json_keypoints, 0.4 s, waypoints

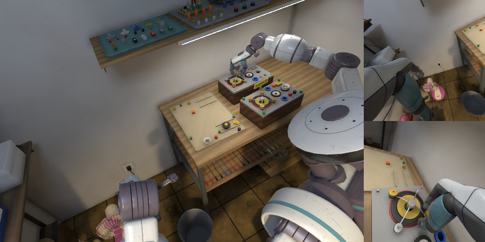R 838 -540 141, 0 -1 -100, 90 44 0, 16, tips 21 32 153, 23 83 155, 9 54 93. L 512 457 293, 0 0 -100, -100 0 0, 119, tips 21 14 152, 30 -130 154, 6 -130 154. Base. Camera 130 503 944, 59 -42 -69, -69 -71 -16
{"right": {"points": [837.3, -539.7, 260.6, 821.4, -548.2, 140.6, 853.6, -532.4, 140.6], "thumb": [21.4, 32.4, 153.3], "index": [22.7, 83.2, 154.8], "middle": [8.7, 54.0, 92.7]}, "left": {"points": [511.8, 456.9, 412.7, 442.3, 456.8, 292.7, 581.3, 456.8, 292.7], "thumb": [21.4, 13.5, 151.9], "index": [29.9, -129.6, 153.6], "middle": [5.8, -130.1, 154.5]}, "base": [0.0, 0.0, 0.000]}

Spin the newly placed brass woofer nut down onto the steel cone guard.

{"right": {"points": [866.2, -564.6, 259.0, 850.2, -572.3, 139.0, 881.6, -556.8, 139.0], "thumb": [21.5, 32.3, 153.0], "index": [22.1, 83.0, 154.4], "middle": [8.7, 54.0, 92.8]}, "left": {"points": [513.0, 456.1, 412.6, 443.4, 456.0, 292.6, 582.4, 456.1, 292.5]}, "base": [0.2, 0.1, 0.000]}
